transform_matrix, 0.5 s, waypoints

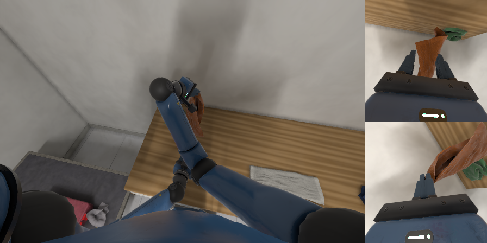R 591 -29 1305, 61 -53 -59, -37 47 -80, 3. L 413 -14 1001, 88 -24 -41, 26 97 0, 52. Base. Head 3 54. Camera 103 4 1758, 58 3 -81, 5 -100 0
right matrix: -0.700 -0.366 0.613 0.591 -0.708 0.468 -0.529 -0.029 -0.094 -0.804 -0.587 1.305; gripper: 0.003
left matrix: -0.394 0.259 0.882 0.413 0.107 0.966 -0.236 -0.014 -0.913 0.001 -0.408 1.001; gripper: 0.052
base: 0.000 0.000 0.000
head: 0.051 0.950

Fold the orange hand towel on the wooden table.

right matrix: -0.707 -0.361 0.608 0.593 -0.701 0.472 -0.534 -0.002 -0.094 -0.804 -0.587 1.305; gripper: 0.002
left matrix: -0.394 0.259 0.882 0.414 0.107 0.966 -0.236 -0.014 -0.913 0.001 -0.408 1.001
base: -0.002 -0.026 0.004
head: 0.050 0.950
